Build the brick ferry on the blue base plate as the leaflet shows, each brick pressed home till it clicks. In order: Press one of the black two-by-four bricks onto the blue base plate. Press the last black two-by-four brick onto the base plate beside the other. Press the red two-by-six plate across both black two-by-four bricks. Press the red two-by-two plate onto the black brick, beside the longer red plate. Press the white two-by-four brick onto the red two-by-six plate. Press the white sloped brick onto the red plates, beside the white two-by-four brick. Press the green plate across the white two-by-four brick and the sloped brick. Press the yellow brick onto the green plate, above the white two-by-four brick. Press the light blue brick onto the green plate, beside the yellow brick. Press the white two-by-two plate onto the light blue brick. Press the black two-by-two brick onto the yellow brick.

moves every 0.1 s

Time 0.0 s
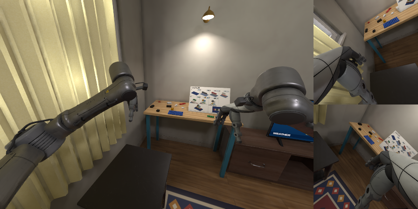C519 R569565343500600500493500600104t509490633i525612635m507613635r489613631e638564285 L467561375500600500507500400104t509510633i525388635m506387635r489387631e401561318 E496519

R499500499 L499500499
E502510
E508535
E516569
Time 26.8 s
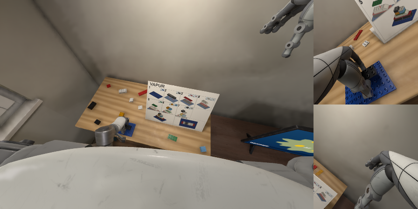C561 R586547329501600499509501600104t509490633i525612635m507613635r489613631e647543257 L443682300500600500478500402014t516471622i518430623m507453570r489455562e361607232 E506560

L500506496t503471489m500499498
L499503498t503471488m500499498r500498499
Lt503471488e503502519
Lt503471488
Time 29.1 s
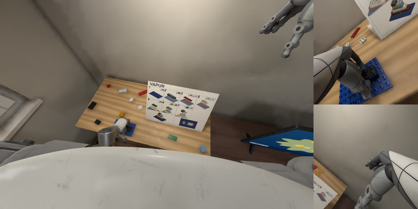C561 R586547330501600499509501600104t509490633i525612635m507613635r489613631e647543258 L443688301500600500478500402015t516472621i518431622m507452568r489453560e363609232 E506560

Lt503470490
L498512497499500501500t502477494i504521491
L498508497t500492498i501507498
L498505497t500501500i500500501
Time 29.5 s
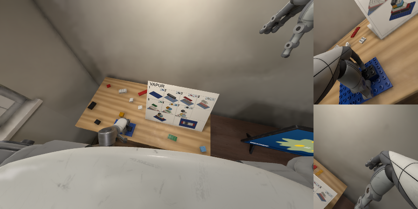C561 R586547330501600499509501600104t509490633i525612635m507613635r489613631e647543257 L443688300499600499478499402015t516473621i519431622m507452568r489453560e363609232 E506560

L499502497
L499499497t500501500i500499500
L499498498t500501500
Lt500502500i500497499
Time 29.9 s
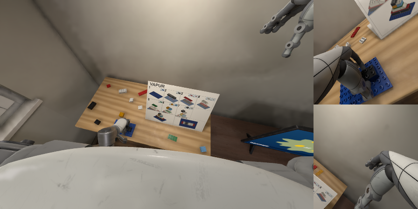C561 R586547329501600499509501600104t509490633i525612635m507613635r489613631e647543257 L443687300499600499478499402019t516475621i518429622m507452568r489453560e363609232 E506560

L500500499t499507500i499491500m500501504r500502503
Lt499507501i498490501m500501506r500503507
Lt499504501m500500508r500503507
Lt500500501i499498501m500500507r500502507
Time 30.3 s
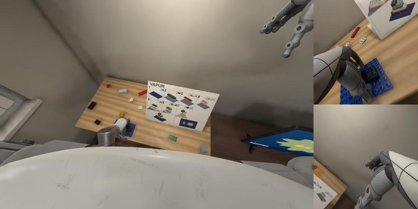C561 R586547329501600499509501600104t509490633i525612635m507613635r489613631e647543257 L443687300499600499478499402030t514481622i517419623m507453574r489456567e363609232 E506560

L499500498m500500506
L499497498r500500503e500499519
L498492499m500500503
L495485501500499500500r500500501
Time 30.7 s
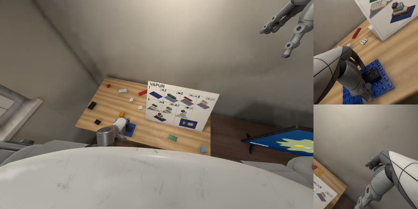C561 R586547329501600499509501600104t509490633i525612635m507613635r489613631e647543257 L443684300499600499478499402028t515480622i517419623m507453580r489457571e362607233 E506560

L491480503500498500500
L482482509500494500500
L474487514500490500500
L470491516500486500500e494491516
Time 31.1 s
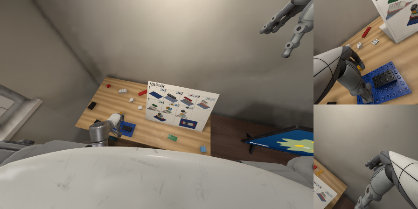C561 R586547329501600499509501600104t509490633i525612635m507613635r489613631e647543257 L434676305500600499489499401028t515480622i517419623m507453580r489457571e357601233 E506560

L468494517500483500500e497494516
L467495518501482500500e500498514
L467496518501482501500e501500514
L467497518500482501500e502502516
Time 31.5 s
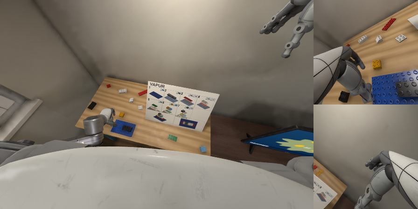C561 R586547329501600499509501600104t509490633i525612635m507613635r489613631e647543257 L420673313500600499516499401028t515480622i517419623m507453580r489457571e355597233 E506560

L467498518500482500500e503503517
L467498518501482500500e504505518
L467498518501482501500e505506519
L467499518500482501500e506508521
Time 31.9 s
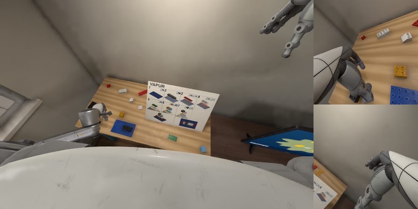C561 R586547329501600499509501600104t509490633i525612635m507613635r489613631e647543257 L406672322501600499542499409028t515480622i517419623m507453580r489457571e354596234 E506560

L467499518500482501500e507509522
L467499518501482501500e508510523
L468499518501482501500e508510524
L467499517500482501500
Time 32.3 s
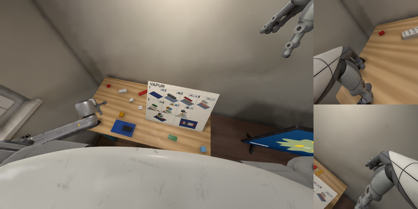C561 R586547329501600499509501600104t509490633i525612635m507613635r489613631e647543257 L391671330501600499565499424028t515480622i517419623m507453580r489457571e354596238 E506560

L467499518500482501500
L468501518500482501500
L468502518500482501500
L467503518501482501500e514514531
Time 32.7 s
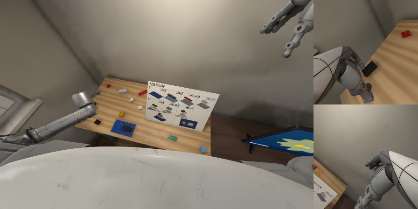C561 R586547329501600499509501600104t509490633i525612635m507613635r489613631e647543257 L377671339501600499583499445028t515480622i517419623m507453580r489457571e356598242 E506560

L468505517501483501500e515513533
L472510515500488501500
L477513512500492501500
L486513506
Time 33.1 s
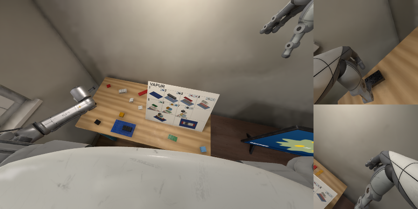C561 R586547329501600499509501600104t509490633i525612635m507613635r489613631e647543256 L366675345501600500592499460028t515480622i517419623m507453580r489457571e359601248 E506560

L494510501
L498506498
L500503498
hold
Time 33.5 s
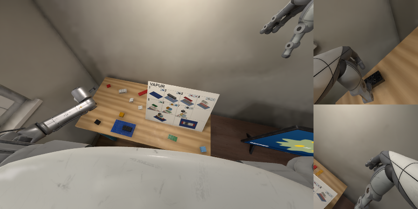C561 R586547329501600499509501600104t509490633i525612635m507613635r489613631e647543257 L365678346500600500591500460028t515480622i517419623m507453580r489457571e360602249 E506560

hold
L499505498501499500500
L499511498
L500515498500499500500
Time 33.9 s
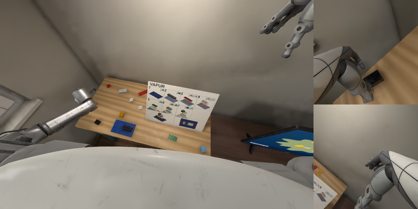C561 R586547329501600499509501600104t509490633i525612635m507613635r489613631e647543257 L365681346501600500592500461028t515480622i517419623m507453580r489457571e361603249 E506560

L500516498
L500516498
L500515498t500499500i500502500
L500511499t501496500i501505500
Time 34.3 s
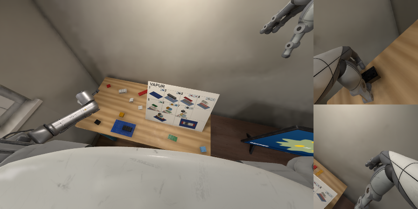C561 R586547329501600499509501600104t509490633i525612635m507613635r489613631e647543256 L365686346500600500592500461027t515480622i517420623m507453580r489457571e364607249 E506560

L500506499
L500503498t501496500i501505500
Lt500496500i500505500
Lt500496500i500505500
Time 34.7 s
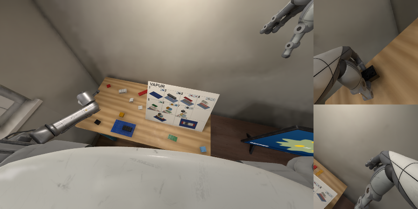C561 R586547329501600499509501600104t509490633i525612635m507613635r489613631e647543256 L365688346500600500592500461019t516475622i518427623m507453580r489457571e364608249 E506560

Lt500496500i500505500
Lt500499500i500502500
Lt501490498i502510496m500500498r500500499
Lt502479493i504520490m500500496r500500497
L500499498t503471489i506527485e507503519
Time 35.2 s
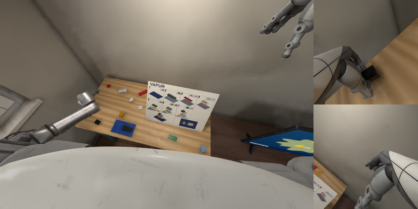C561 R586547329501600499509501600104t509490633i525612635m507613635r489613631e647543256 L365688346500600500592500461015t516472622i518430623m507453578r489457570e364608249 E506560

L500496498t503472489m500500497r500500497
L499491499t503471489i506527485m500500497r500500497
L501487498t503471489m500500497r500500497
L506482494500502500500t503471489m500500497r500500497
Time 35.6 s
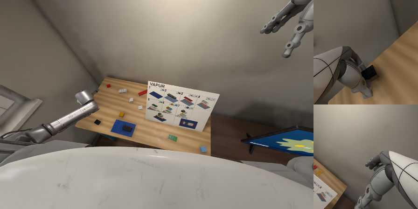C561 R586547329501600499509501600104t509490633i525612635m507613635r489613631e647543256 L365684346500600500592500461014t516472622i518430623m507453574r489457566e362605249 E506560

L512479489500506500500t503471489m500500497r500499497
L519483484500511500500t503471489i506527486m500500497r500499497
L523488481500516500500t503471489m500500497r500499497e496493502
L525493480500518500500t503471489m500500497r500499498e496493501
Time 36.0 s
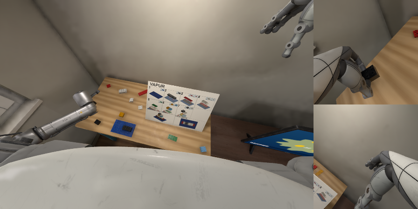C561 R586547329501600499509501600104t509490633i525612635m507613635r489613631e647543257 L373676340500600501585500447014t516472622i518430623m507453571r489456562e358600244 E506560

L526495480500519500500t503471489m500499497e497495501
L526497479500519500500t503471489r500498499e498497502
L526499479500519500500t503471489e499498503
L526500480500519499500t503471489
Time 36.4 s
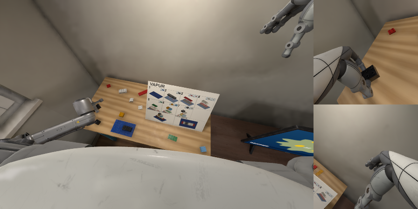C561 R586547329501600499509501600104t509490633i525612635m507613635r489613631e647543257 L385674332499600501566501425014t516472622i518430623m507452568r489454561e354595238 E506560

L526500480500519499500t503471489
L526501479500519500500t503471489
L526501480500519500500t503471489
L526502479500519499500t503471489
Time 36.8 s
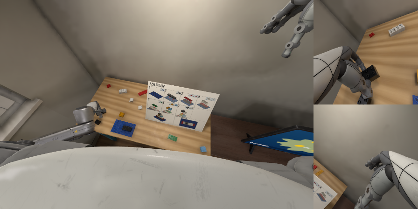C561 R586547329501600499509501600104t509490633i525612635m507613635r489613631e647543257 L397674324499600501542501409014t516472622i518430623m507452568r489454560e352592233 E506560

L526501480500519499500t503471489e500499511
L526502479500519500500t503471489e500499513
L526502480500519499500t503471488
L526503480500519499500t503471488
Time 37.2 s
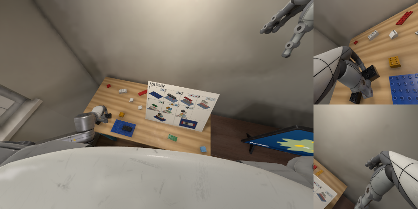C561 R586547329501600499509501600104t509490633i525612635m507613635r489613631e647543257 L409674316500600501514501401014t516472622i518430623m507452568r489454560e351589231 E506560

L526503480500519500500t503471488
L526504479499519500500t503471489
L526504480499518499500t503471489
L525505482500514499500t503471489
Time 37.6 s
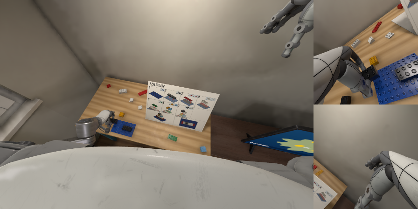C561 R586547329501600499509501600104t509490633i525612635m507613635r489613631e647543257 L421675308500600500485500401014t516471622i518430623m507452568r489454560e351589231 E506560

L522507483500510499500t503471488
L515509487500506499500t503471488e507512517
L508509493t503471488
L502506496t503471488
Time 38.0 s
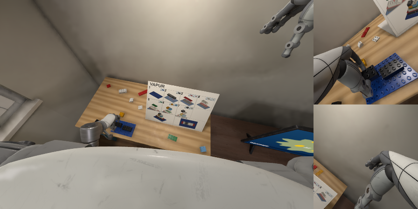C561 R586547329501600499509501600104t509490633i525612635m507613635r489613631e647543257 L428677304500600501476501403014t516471622i518430623m507452568r489454560e352593230 E506560

Lt503471488
Lt503471488
Lt503471488
L499502499t503471488
L499504499499500500500t503471488
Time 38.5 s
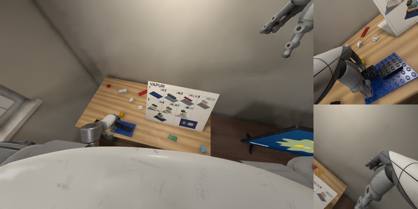C561 R586547329501600499509501600104t509490633i525612635m507613635r489613631e647543257 L428678303501600501476501403014t516471622i518430623m507452568r489454560e353593230 E506560

L498507499498500500500t503471488
L498510498t503471488
L499512498t503471488
L500513498t503471488
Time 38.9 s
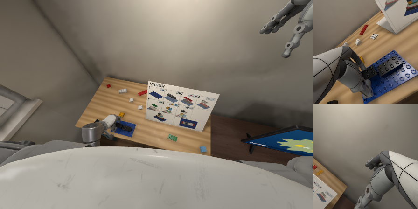C561 R586547329501600499509501600104t509490633i525612635m507613635r489613631e647543257 L428682303501600499476499403014t516471622i518430623m507452568r489454560e353595230 E506560

L501513498t503471488
L500510498t503471488
L500507498t503471488
L500504498t503471488
